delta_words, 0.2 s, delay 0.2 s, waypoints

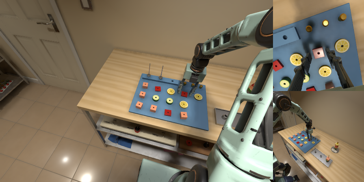R 294 614 491, 0 100 0, 95 1 -31, 50. Base. Camera 660, 0 78 63, 100 0 0

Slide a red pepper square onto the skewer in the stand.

R right 1 down 8 ccw 1 B501500500
